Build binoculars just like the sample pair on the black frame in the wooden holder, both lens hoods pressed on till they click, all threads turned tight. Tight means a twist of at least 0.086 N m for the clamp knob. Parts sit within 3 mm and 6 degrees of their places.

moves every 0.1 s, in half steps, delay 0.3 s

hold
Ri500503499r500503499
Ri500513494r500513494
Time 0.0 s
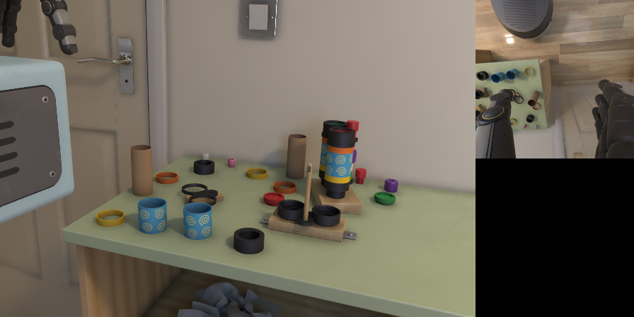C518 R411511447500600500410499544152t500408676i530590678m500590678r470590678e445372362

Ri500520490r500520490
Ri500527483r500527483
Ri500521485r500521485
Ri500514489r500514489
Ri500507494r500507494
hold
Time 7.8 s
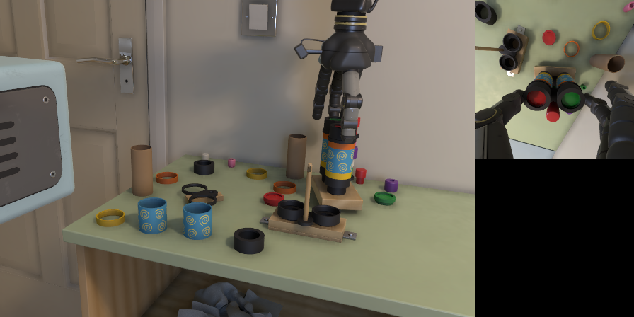C518 R554547470500600500500500600105t500433676i530599675m500562678r470599675e502416387

R536490435
R538494429
R540496425
R538500427
R536508435
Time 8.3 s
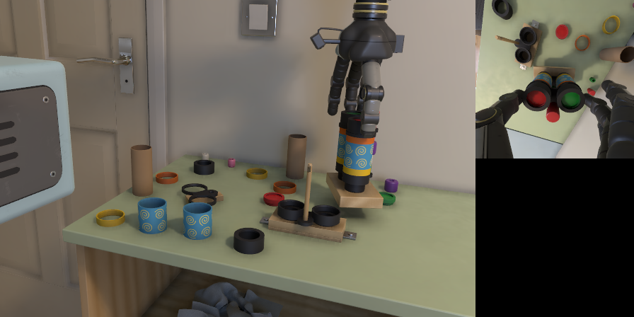C518 R560543458500600501500499600106t500432676i530595676m500562678r470595676e505409380

R530512445
R523518457
R517520469
R509520482
R506516490
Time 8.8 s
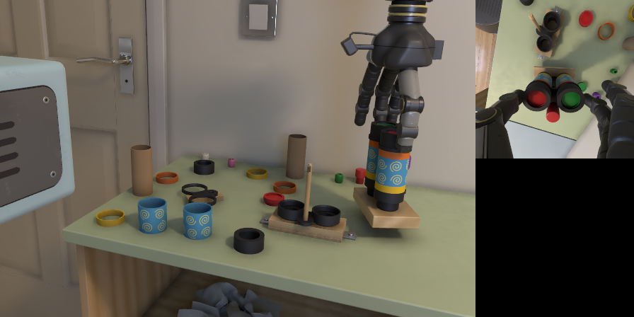C518 R570544441500600501500499600106t500432676i530595676m500562678r470595676e511405371

R502512496
R500508498
R500506500
R500506500t500516500m500474498
Rt500506500m500491500
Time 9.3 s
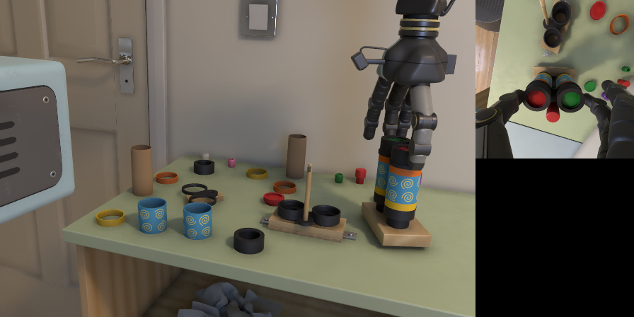C518 R573549436500600500500500600106t500432676i530595676m500562678r470595676e513407370

Rt500499500m500501500
hold
Rm500501500
Rt500500501
Rt500498501i500502499m500502501r500502499
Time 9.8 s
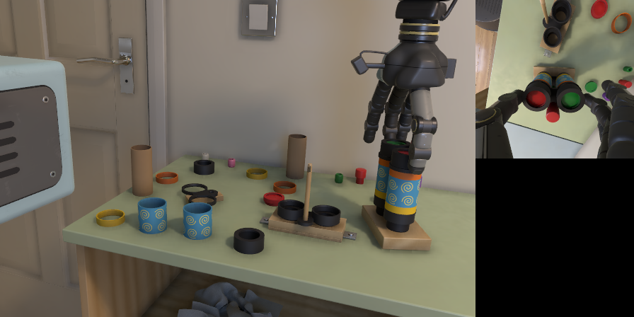C518 R573551436500600500500500600108t500431676i530595676m500563678r470595676e514408370

hold
Rm500501500
Rt500498500i500510495m500503500r500510495
Rt500497499i500515492m500506499r500515492
Ri500521487r500521487
Ri500517488r500517488
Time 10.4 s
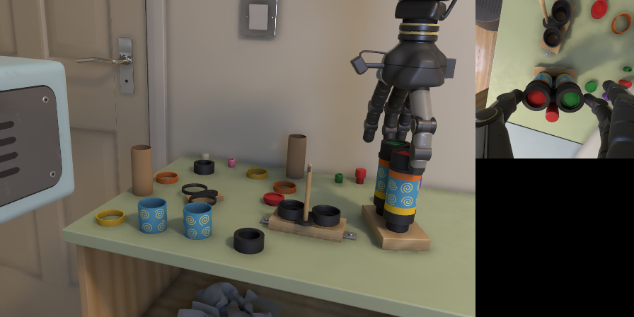C518 R573551436500600500500500600114t500428677i530597675m500565679r470597675e514408370

Rt500499500i500512491r500512491
Rt500501500i500507495r500507495
R500494500i500504497r500504497
R500482500
R500462500t500502500m500497500
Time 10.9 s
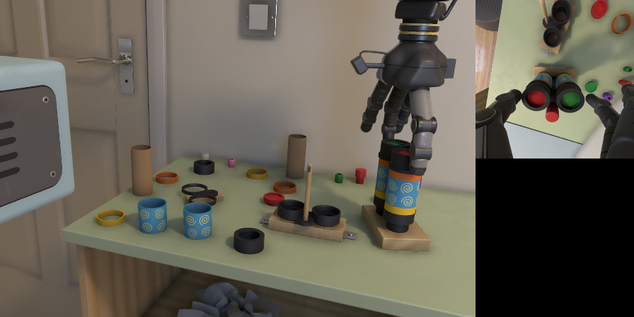C518 R573551436500600500500500600123t500425676i530621659m500571678r470621659e514408370

R498440500500502500500t500505500i500502498m500493500r500502498
R498426504500508502500t500509500m500490500
R498422510500522504500t500511500m500489500
R499432522500536506500t500509500m500489500
R495456538502546508500t500507500m500489500
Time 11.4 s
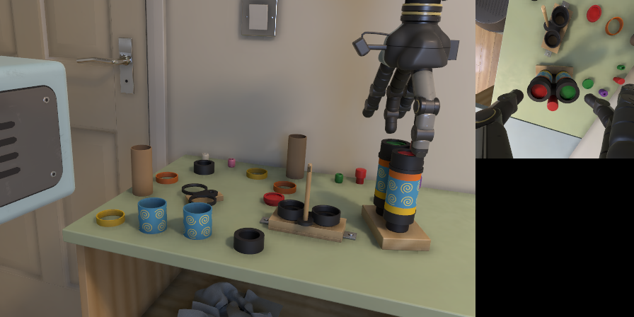C518 R573541436500600500501500600114t500429676i530621660m500566678r470621660e512404368

R494482550502554510500t500506500m500489500
R492506558504560510500t500507500m500489500
R492522558504562510500t500508500m500489500
R490530558506564510500t500509500m500488500
R492534556508564508500t500509500m500488500
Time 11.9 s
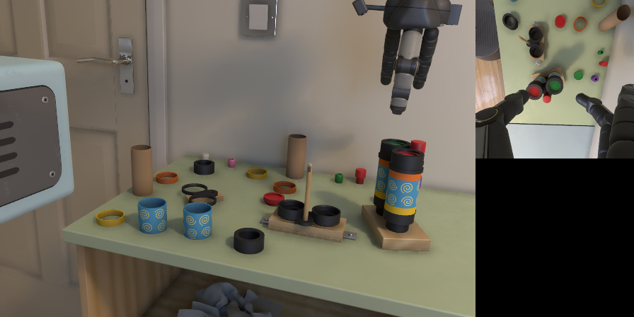C518 R571529445494600503539499592086t500440676i530621660m500550678r470621660e508401369

R492534554510564506500t500509500m500488500
R490536550510564506500t500510500m500489500
R490538550510564504500t500511500m500495500
R490542550512564504500t500512500m500496500
R490542550512564502500t500512500
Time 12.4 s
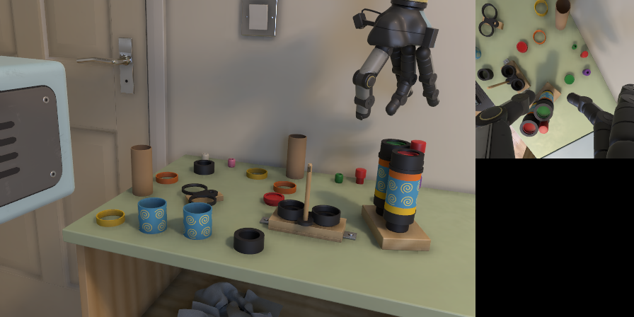C518 R569537460491599514583500555056t500452676i530621660m500532678r470621660e507410378

R490540550512564500500t500505500m500499500
R488540550512564498500t500506498i500502498m500489497r500502498
R488542550512564498500t500503499i500503497m500499500r500503497
R487542548512564496500t500505500
R487544548512564494500t500506499i500503497m500495499r500503497
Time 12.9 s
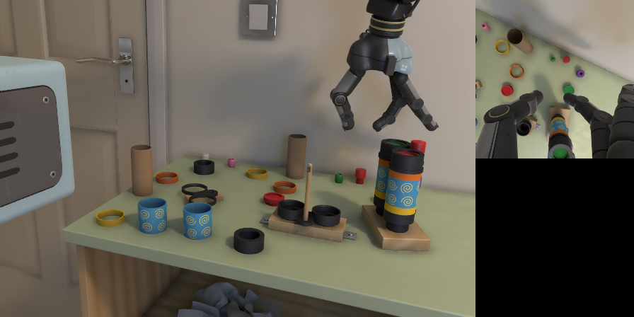C518 R566548474500597526600501499037t500466676i530621660m500527678r470621660e502415387

R486546550510564492500t500499501i500504496m500502501r500504496
R488546550510564492500t500501501
R488550550508562490500
R489552546506558490500t500502500
R487556544506544492500m500501500
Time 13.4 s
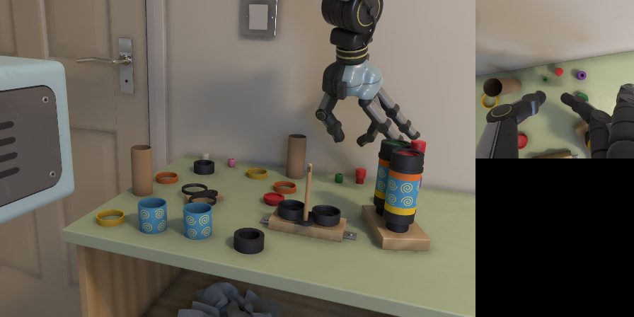C518 R564560487519594530583501444029t500471676i530620661m500523677r470620661e487423401

R491556534504530492500
R498546516
R498530506
R502512500
R500504498500500500500
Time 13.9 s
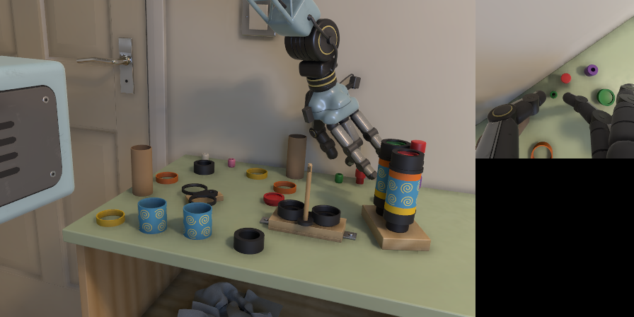C518 R561574497535591523553501415031t500472676i530620661m500526678r470620661e466445417

hold
hold
R500512500
R500526502
R500534502
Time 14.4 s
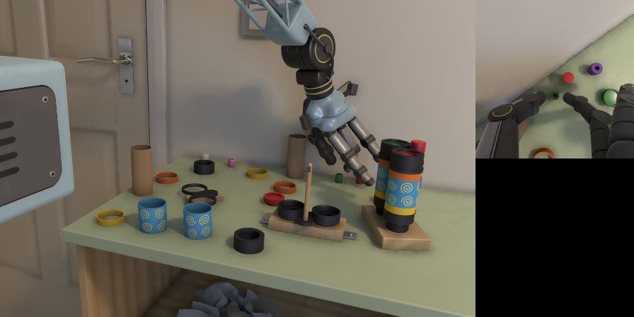C518 R561576498536591523553500415031t500472676i530620661m500526678r470620661e465449419

R500530502t500502500m500498500
R500522500t500505500m500495500
R500514500t500505500m500495500
Rt500505500m500495500
Rt500505500m500495500
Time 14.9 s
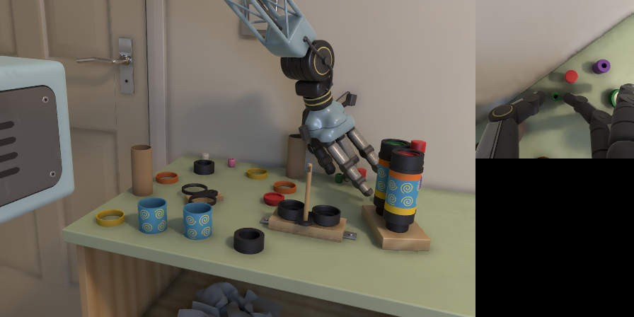C518 R561583498536591523553500415029t500472676i530620661m500525678r470620661e466453420

Rt500505500m500495500
Rt500505500m500495500
Rt500501500m500498500
Rt500503499i500503497m500494498r500503497
Ri500499500m500493497r500499500
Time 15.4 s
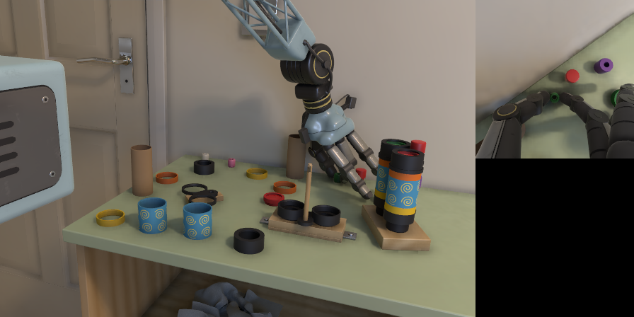C518 R561584498536591523553501415016t500479676i530620661m500518679r470620661e467454420

R500488500t500505498i500498502m500492497r500498502
R500472498500498500500i500498502r500498502
R498448490500490500500m500494498
R493434478500480500500t500504499m500495498
R491436466500466500500
R487448456500456502500i500501499r500501499
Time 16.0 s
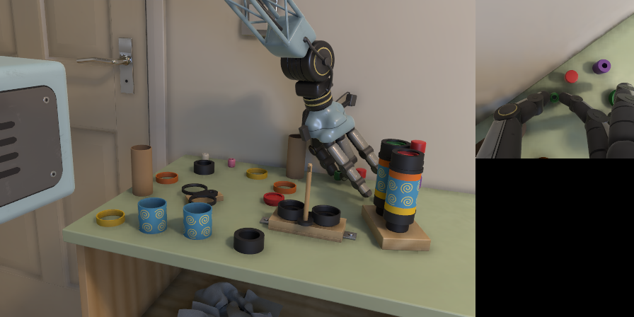C518 R561581498535591523554501416014t500480676i530616665m500517678r470615665e467452419

R485458452500450502500m500494498
R485462452500450502500
R483466453500450502500i500498502m500493498r500498502e582430421
R483470453500450502500t500504499i500496503r500496503e572444426
R480472451500450502500e568452428
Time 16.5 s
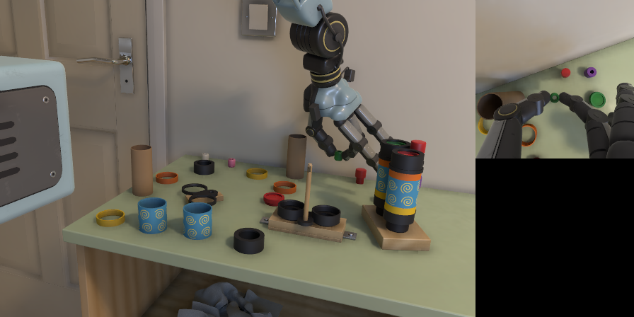C518 R558567489527590533577500436014t500480676i530616665m500517678r470616665e480427406

R482472447498448504500e570458424
R482472443500446504500e574464418
R482474441500442502500i500498501r500498501e571470416
R478474437500438502500
R476472435500436504500i500498501r500498501
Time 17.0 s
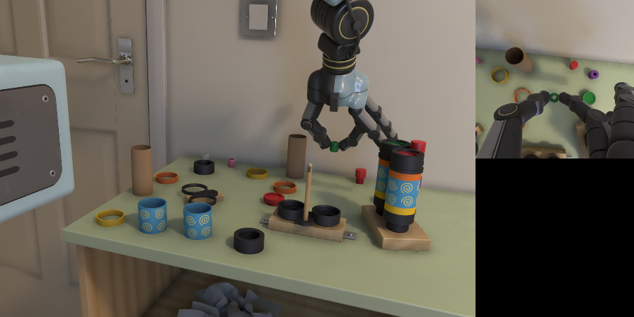C518 R553559477511590541597499477014t500480676i530613667m500517678r470613667e498411387

R476472433498434504500i500497502r500497502
R478472431498434504500i500496502r500496502
R476476431498434504500
R476478431500434502500
R476478431500434502500
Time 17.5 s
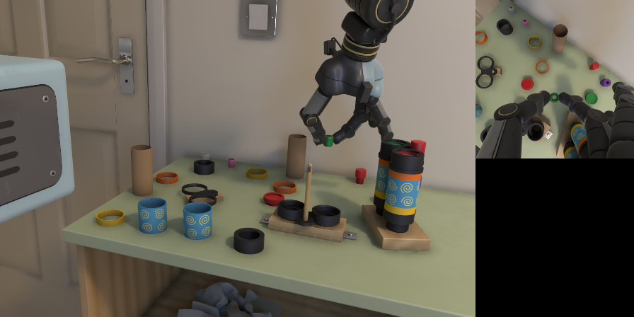C518 R547551460488590541595499532014t500480676i530610669m500517678r470610669e513404366

R474478431498434502500
R474484431496438502500
R472490431498446502500
R476504441498464502500
R483516457498480502500
